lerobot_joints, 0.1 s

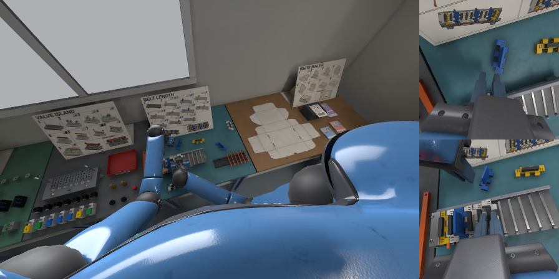R joints -50 -2 99 -34 -68 57, 461 57 85, 71 3 -71, -1 -100 -5, 9. L joints -11 18 83 4 -87 -15, 588 98 76, 23 -12 -97, -46 -89 0, 15. Torso joints 787. Base. Camera 96 -18 848, 51 -14 -85, -27 -96 0
{"right_j1.pos": -50.0, "right_j2.pos": -1.5, "right_j3.pos": 99.0, "right_j4.pos": -34.5, "right_j5.pos": -67.7, "right_j6.pos": 56.7, "right_grip.pos": 9, "left_j1.pos": -11.3, "left_j2.pos": 18.1, "left_j3.pos": 82.8, "left_j4.pos": 4.1, "left_j5.pos": -86.6, "left_j6.pos": -15.5, "left_grip.pos": 16, "t1.pos": 787.1, "forward.pos": 0.0, "left.pos": 0.0, "turn_left.pos": 0.0}

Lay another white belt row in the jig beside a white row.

{"right_j1.pos": -49.9, "right_j2.pos": -1.6, "right_j3.pos": 97.1, "right_j4.pos": -34.9, "right_j5.pos": -65.9, "right_j6.pos": 57.9, "right_grip.pos": 1, "left_j1.pos": -13.8, "left_j2.pos": 22.1, "left_j3.pos": 76.1, "left_j4.pos": 3.5, "left_j5.pos": -83.6, "left_j6.pos": -13.2, "left_grip.pos": 32, "t1.pos": 787.2, "forward.pos": 0.1, "left.pos": -0.1, "turn_left.pos": 0.0}
